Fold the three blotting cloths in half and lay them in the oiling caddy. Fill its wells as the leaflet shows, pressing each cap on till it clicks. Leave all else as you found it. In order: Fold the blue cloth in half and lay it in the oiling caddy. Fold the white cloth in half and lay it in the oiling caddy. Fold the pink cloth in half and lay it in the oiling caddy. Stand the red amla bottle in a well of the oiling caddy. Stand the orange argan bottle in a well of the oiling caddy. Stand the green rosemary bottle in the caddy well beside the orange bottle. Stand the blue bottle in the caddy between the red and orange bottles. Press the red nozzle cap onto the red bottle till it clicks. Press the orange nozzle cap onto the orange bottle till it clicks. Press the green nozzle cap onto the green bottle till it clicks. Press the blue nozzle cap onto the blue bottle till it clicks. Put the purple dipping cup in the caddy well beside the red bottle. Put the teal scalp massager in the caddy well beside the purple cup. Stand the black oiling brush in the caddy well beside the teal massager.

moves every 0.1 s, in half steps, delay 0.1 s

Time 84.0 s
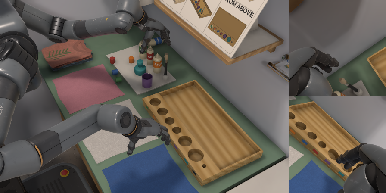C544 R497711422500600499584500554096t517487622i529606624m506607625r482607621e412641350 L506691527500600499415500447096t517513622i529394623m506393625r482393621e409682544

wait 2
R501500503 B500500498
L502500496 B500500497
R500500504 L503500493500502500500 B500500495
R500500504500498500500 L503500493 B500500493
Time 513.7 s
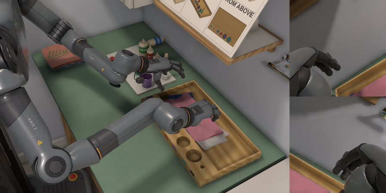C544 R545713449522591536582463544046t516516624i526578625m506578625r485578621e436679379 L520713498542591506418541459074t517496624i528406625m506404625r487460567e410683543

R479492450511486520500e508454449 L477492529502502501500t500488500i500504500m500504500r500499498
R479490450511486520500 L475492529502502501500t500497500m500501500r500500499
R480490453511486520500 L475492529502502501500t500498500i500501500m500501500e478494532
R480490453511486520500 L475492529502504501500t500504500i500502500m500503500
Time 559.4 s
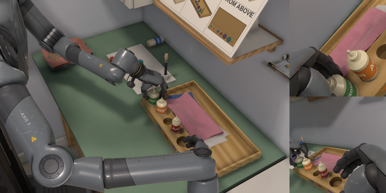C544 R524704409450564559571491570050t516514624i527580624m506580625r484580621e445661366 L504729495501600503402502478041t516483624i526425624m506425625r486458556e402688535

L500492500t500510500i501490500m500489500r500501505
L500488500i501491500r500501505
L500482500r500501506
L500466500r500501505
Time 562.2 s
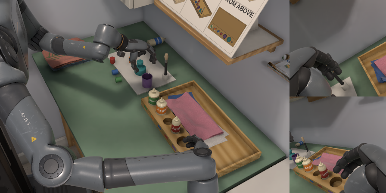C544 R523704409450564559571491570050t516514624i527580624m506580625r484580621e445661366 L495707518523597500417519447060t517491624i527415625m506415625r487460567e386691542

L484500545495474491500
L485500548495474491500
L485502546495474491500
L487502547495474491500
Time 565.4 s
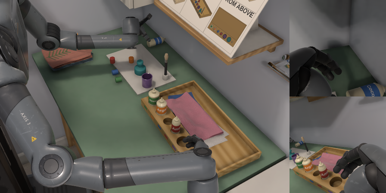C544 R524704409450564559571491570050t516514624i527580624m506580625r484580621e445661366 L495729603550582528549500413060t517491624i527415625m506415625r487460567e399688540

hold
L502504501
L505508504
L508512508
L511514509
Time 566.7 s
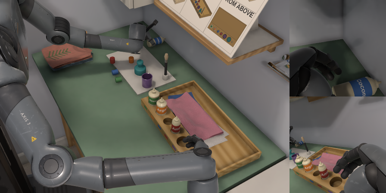C544 R524704409451564559571491570050t516514624i527580624m506580625r484580621e445661366 L502740608550582528549500413060t517491624i527415625m506415625r487460567e409683543

L507514505
L506510502
hold
hold
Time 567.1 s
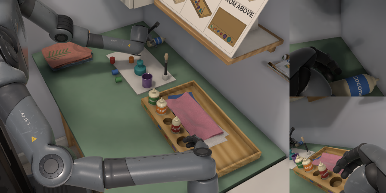C544 R524704409450564559571491570050t516514624i527580624m506580625r484580621e445661366 L504743609550582528549500413060t517491624i527415625m506415625r487460567e412681543

hold
Lt500495500i499505500m500505500
hold
Lt500495500i499505500m500505500
Lt500496500i500505500m500505500
Lt500496500i500505500m500505500
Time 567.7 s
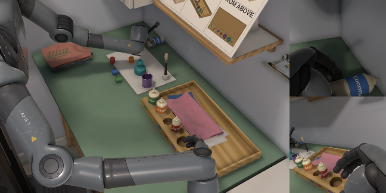C544 R524704409450564559571491570050t516514624i527580624m506580625r484580621e445661366 L504743609550582528549500413052t517488624i527419625m506419625r487460567e412681543

Lt500496500i500505500m500505500
Lt500496500i500505500m500505500
Lt500496500i500505500m500505500
Lt500496500i500505500m500505500
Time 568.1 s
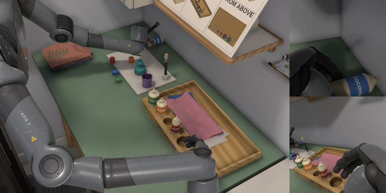C544 R524704409450564559571491570050t516514624i527580624m506580625r484580621e445661366 L504743609550582528549500413041t517483624i526426625m506425625r487460567e412681543

Lt500496500i500505500m500505500
Lt500496500i500505500m500505500
Lt500501500i500505500m500501500
Lt500494499i500502500m500503499r500500499
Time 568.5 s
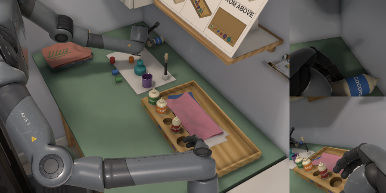C544 R524704409450564559571491570050t516514624i527580624m506580625r484580621e445661366 L504743609550582528549500413033t517480624i526431625m506430625r487460567e412681543

Lt501486497i500504498m500506497r500500497
Lt501479496i500507498m500508497
Lt501481496r500500497
Lt502481496i499509498m500509497r500500497
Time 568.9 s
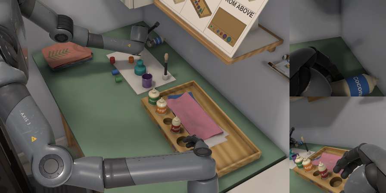C544 R524704409450564559571491570050t516514624i527580624m506580625r484580621e445661366 L504743609550582528549500413030t517478623i525432624m506431624r487460564e412681543

L499500502t502482496m500510497r500500497
Lr500500497
Lr500500497
hold
Rt500499500i500502501 Lr500499498
Rt500493501i501508502m500504501r500495499 L500500500
Rt500484501i502517501m500513501r502475488
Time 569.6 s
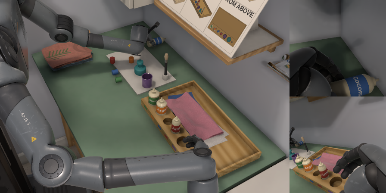C544 R523704409450564559571491570050t516514624i527580625m506580625r484580621e445661366 L504743609550582528549500413030t517478624i525432624m506431625r487460559e412681543

Rt500478499i502519499m500521500r503463469 Lr500499499
Rt501480497i502517497m500522499r502467454
Ri501511498m500515499r501485461
Rr500496476 Lr500499499
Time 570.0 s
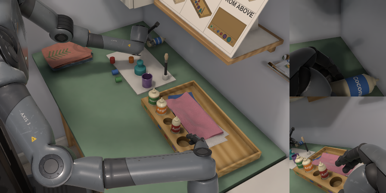C544 R523704409450564559571491570091t516493623i529601625m506600625r487543591e445661366 L504743609550582528549500413030t517478624i525432624m506431625r487458558e412681543

Rr500500491
Rr500500496
hold
hold
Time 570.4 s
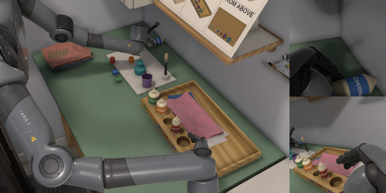C544 R523704409450564559571491570096t517487622i529605624m506607625r487540568e445661366 L504743609550582528549500413030t517478624i525432624m506431625r486457557e412681543

Rt500511502i500496501m500497500 L496492498
Rt500517502i499491501m500491500 L493482495
Rt500518502i499489501m500488500 L487472490
Rt500514500i499491499m500488500 L482464486500502500500
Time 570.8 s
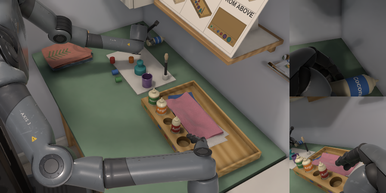C544 R524704409450564559571491570084t517499624i528597626m506601625r487540567e445661366 L503740608550582528549500413030t517478624i525432624m506431625r486457557e411682543

Rt500506500i499492499m500488500 L476458479501504498500
Rt500504500i499492499m500489500 L470458473499506497500
Rt500510500i500498500m500496500r500500499 L467458465499506497500e441526491
Rt500502500i500499500m500499500r500499500 L467458458500506496500
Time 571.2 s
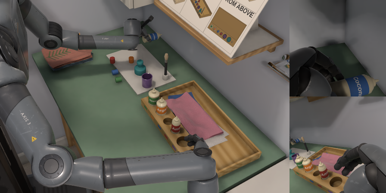C544 R524704409450564559571491570062t517508624i527586625m506587625r487540567e445661366 L497731603552581526546499411030t517478624i525432624m506431625r486457557e401687541

Rt500502500i500498500m500499500r500499500 L470462453500506496500e446518489
Rt500496500m500497500r500500501 L471464449499508497500e448512500
Rr500501500 L470468447501508498500e451510497
L472472443502506496500e456510486
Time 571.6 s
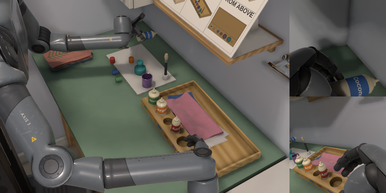C544 R524704409450564559571491570057t517511624i527585625m506585625r487540567e445661366 L490722593556580523541497409030t517478624i525432624m506431625r486457557e388691539

L476474443500506496500
L477476445497508497500
L479480446498514495500
L481482447499516493500
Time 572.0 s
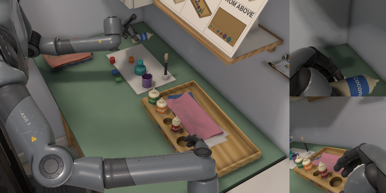C544 R524704409450564559571491570058t517510624i527584625m506584625r487541567e445661366 L484717580559578519536496407030t517478624i525432624m506431625r486457557e379694535

L482482445499518491500
L483482441499518491500e452500491
L485484437499518491500t503482496e456498492
L487484436498518490500e459496490
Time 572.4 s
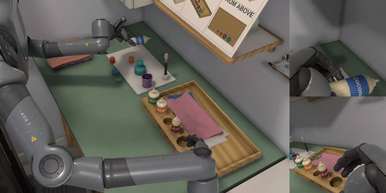C544 R523704409450564559571491570058t517510624i527584625m506584625r487541567e445661366 L481713569565575511524494403029t517478624i525432624m506431625r486457557e368694532

L490486435498518490500e461496488
L490486435499518491500e465496490
L493486434499518491500e469496492
L495488433497518492500e471494492
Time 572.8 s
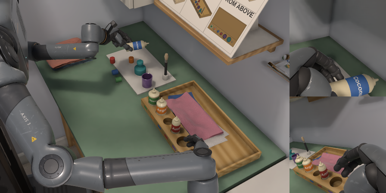C544 R523704409450564559571491570058t517510624i527584625m506584625r487541567e445661366 L479709554571570501510492401029t518478624i525432624m506432625r486457557e360693530

R498498506 L495492433497518492500e474494494
R494496515 L497494434498518490500e475496492
R491494522501500503500 L498494436498518490500e477496482
R489492528 L500494437499518491500
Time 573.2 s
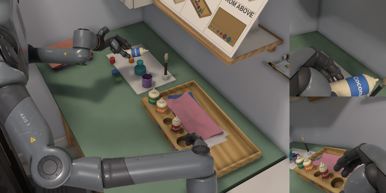C544 R523703411450564559571491570058t517510624i527584625m506584625r487541567e444661365 L478707537576564489494490401029t518478624i525432624m506432625r486457557e354692528

R486490535499502502500 L502498438499518491500
R481490542500502504500 L502502438498520490500
R482488544 L504502439498522490500
R482488544501500503500e489500491 L505502441498522488500
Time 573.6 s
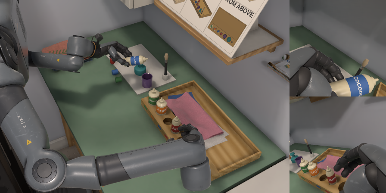C544 R519701420449562559572493569058t517510624i527584625m506584625r487541567e441662364 L478706523577559477479490403029t518478624i525432624m506432625r486457557e350691526

R482488544500502504500 L507502440496522488500e493496517
R482488544 L508502438496524488500
R482488544501500503500 L508502438498524488500
R482488544501500503500 L510502439498524488500
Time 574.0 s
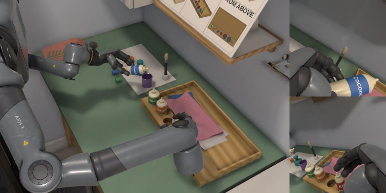C544 R515698430448561560573495569058t517510624i527584625m506584625r487541567e438662362 L480706509577551463462491408029t518478624i525432624m506432625r486457557e349691528

R482488544500502504500 L513502438498522488500e511502509
R482488544 L513504438498522490500e515504511
R482488543501502503500 L514502439498524490500e517506507
R482488544501502503500 L516502440498524488500t501482495e520506504
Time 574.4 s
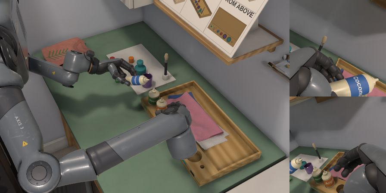C544 R511696440447560560573497568058t517510624i527584625m506584625r487541567e437663362 L483707494574545449446493416029t518478624i525432624m506432625r486457557e351691529

R482488544500500504500 L517504438496522488500e523506501
R482488543 L519504439496522488500
R485490537501502503500 L517504449498520490500
R487490531 L515502459499516493500
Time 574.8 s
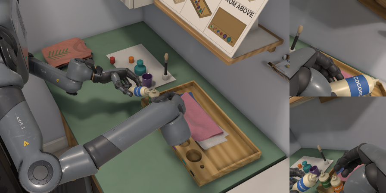C544 R507693449446558560574498568058t517510624i527584625m506584625r487541567e437663362 L486707480568537436432498427029t517478623i525432624m506432625r486457557e356693529

R490492524 L511502468500512496500
R493496517499500502500 L507502477500508496500
R496498509 L503502488499504497500
L501500498
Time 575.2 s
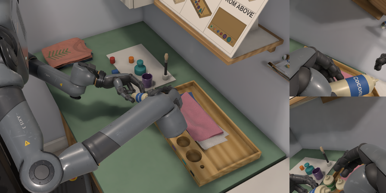C544 R506692454445558561574499567058t517510624i527584625m506584625r487541567e437664363 L488708474564535431427500432029t517478623i525432624m506432625r486457557e360694527

hold
hold
R497504501
R496508505502500501500
R492512508
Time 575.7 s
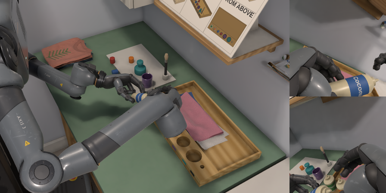C544 R505692454445558561574500567058t517510624i527584625m506584625r487541567e437664363 L489708473564534431426500432029t517478623i525432624m506432625r486457557e360694527

R491514511501500503500
R488518514
R484522517501498503500
R483522519
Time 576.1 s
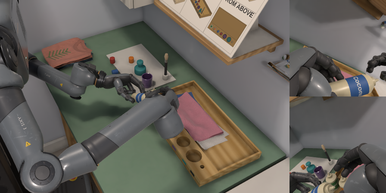C544 R503696457444556561574500567058t517510624i527584625m506584625r487541567e436666364 L489708473564534431426500432029t517478623i525432624m506432625r486457557e360694527

R483520519502500501500
R482518518
R482516518
R482514517
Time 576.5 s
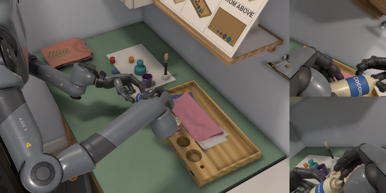C544 R500700461443555561574500568058t517510624i527584625m506584625r487541567e435668365 L489708473564534431426500432029t517478623i525432624m506432625r486457557e360694527

R485512515
R489508511
R492504508
R496502505
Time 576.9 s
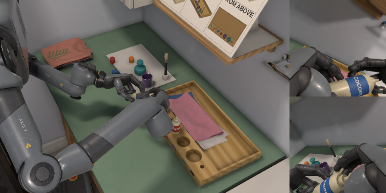C544 R497703464443555561574500568058t517510624i527584625m506584625r487541567e434669366 L489708473564534431426500432029t517478623i525432624m506432625r486457557e360694527

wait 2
R500500500t500502500i500497500m500497500
Rt500505500i500495500m500495500
Ri500495500m500495500
Rt500504500i500495500m500495500
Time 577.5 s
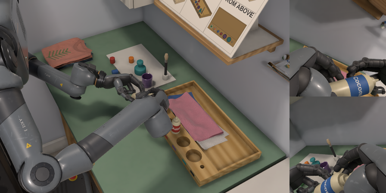C544 R496703465443555561574500568054t517511624i527582625m506582625r487541567e434670366 L489708473564534431426500432029t517478623i525432624m506432625r486457557e360694527

Rt500504500i500495500m500495500
Rt500504500i500495500m500495500
Ri500495500m500495500
Rt499504500i500495500m500494500 Lt500482496m500509497
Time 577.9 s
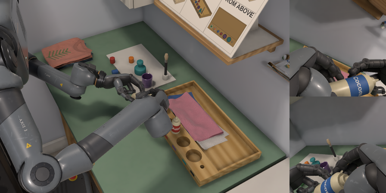C544 R496703465443555561574500568043t517516624i526576625m506575625r487541567e434670366 L489708473564534431426500432029t517478623i525432624m506432625r486457557e360694527

Rt499504500i500495500m500495500
Rt500504500i500495500m500494500
Rt500505500i500495500m500494500
Rt500505500i500495500m500497500
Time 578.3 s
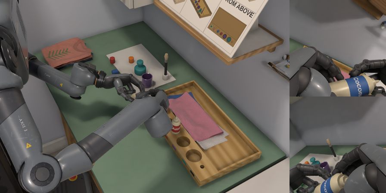C544 R496703465443555561574500568034t517520624i526571625m506570625r487541567e434670366 L489708473564534431426500432029t516478623i525432624m506432625r486457557e360694527

Rt500503499i500499500m500498499
Rt501509498i500497499m500496498r500500498
Rt502515496i500494498m500493497r500500497 Lt503481496
Rt502516497i499493498m500492497
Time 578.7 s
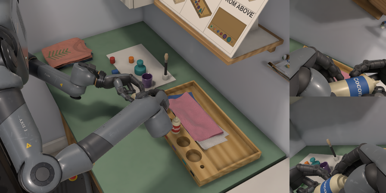C544 R496703465443555562574500568030t517522624i526569625m506568625r487541566e434670366 L489708473564534431426500432029t516478623i525432624m506432625r486457557e360694527

Rt501516497i499491498m500491497r500500497
Rr500500497
hold
Rr500500497
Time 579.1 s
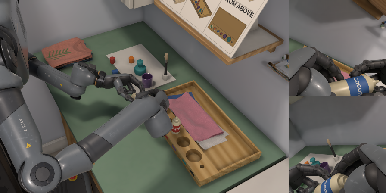C544 R496703465443555562574500568029t517523624i525568625m506567625r487541562e434670366 L489708473564534431426500432029t516478623i525432624m506432625r486457557e360694527

hold
Lt502486497i500506498m500507498
Rr500501497 Lt501495499i500502499m500502499
Lt500501500i500499500m500499500
Lt500501500i500499500m500499500
Lt500502500i500498500m500498500
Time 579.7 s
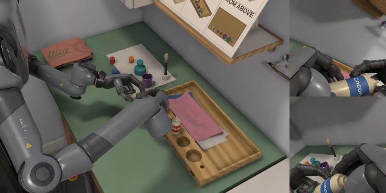C544 R496703465443555561574500568029t516523624i525568625m506567625r487541558e434670366 L489708473564534431426500432032t516479623i525432624m506431625r486457557e360694527

Rr500501499 Lt500502500i500497500m500498500
Lt500505500i501493500m500493500r500501502
Lt501509500i501488501m500489500r500501505
Li501489500m500489500r500501505
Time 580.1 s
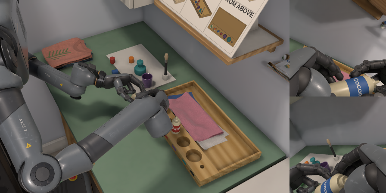C544 R496703465443555561574500568029t516523624i525568625m506567625r487542557e434670366 L489708473564534431426500432036t516481624i526429624m506429625r486457557e360694527

Lt501505500r500501505
Lr500501505
Li500499500r500501505
hold
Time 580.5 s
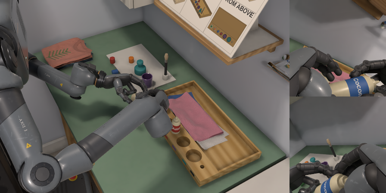C544 R496703465443555561574500568029t516523624i525568625m506567625r486543556e434670366 L489708473564534431426500432056t517490624i527417624m506417625r487459563e360694527

hold
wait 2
L499498502
L497498503
L496498505e499498513
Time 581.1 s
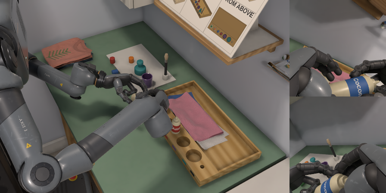C544 R496703465443555561574500568029t516523624i525568625m506567625r486543556e434670366 L489707473564534431426500432056t517490624i527417625m506417625r487460567e360694527

L492496508
L488492513
L482488518
R501498498 L477488523
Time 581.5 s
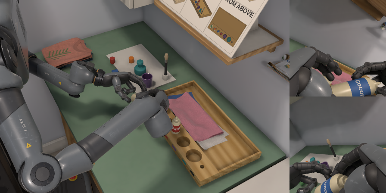C544 R496703465443555561574500568029t516523624i525568625m506567625r486543556e434670366 L487707475564534431426500432056t517490624i527417625m506417625r487460567e359693530

R505494493 L479490524504500502500
R509488489 L485496520508500506500
R515486485t503516496 L489502515512498507500
R518484482498500499500 L492506514514498508500
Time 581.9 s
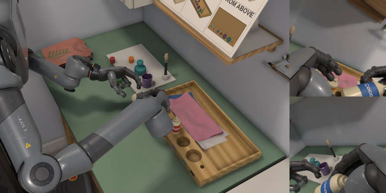C544 R497702463443555561574500568029t516523624i525568625m506567625r486543556e434669365 L483705480563538432426500432056t517490624i527417625m506417625r487460567e356691536

R516488487494500493500 L495512513515498511500
R513494495486498486500 L495518513515496511500e513498521
R509498499483498482500 L497526514515496511500
R506500500483498482500e513478488 L500530511513498510500
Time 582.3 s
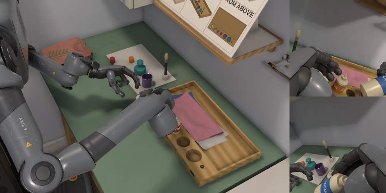C544 R501700460446561558573500568028t517523623i525568625m506567625r486543556e436666364 L481708483561549438428503431056t517490624i527417625m506417625r487460567e357690540

R506500500483498482500 L502536510515498511500
R506502500482498482500 L506538507515498511500
R507504503482498482500 L505524504
R507506503483498482500
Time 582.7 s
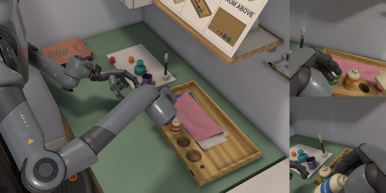C544 R502701460455575548572499569028t517523623i525568625m506567625r486543556e438662362 L482716486558561445429505430056t517490624i527417625m506417625r487460567e360691541

R505506504483498484500
R505506504483498484500
R507508505482498482500
R506510507482498482500
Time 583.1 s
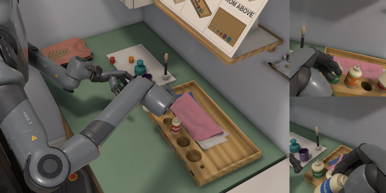C544 R504702460463585538571499570028t517523623i525568625m506567625r486543556e441660362 L482717486557561446429505430056t517490624i527417625m506417625r487460567e360691541

R507510509483498482500t501516496 L500500500
R509512510483498482500
R509512510482498482500
R512514513482496482500
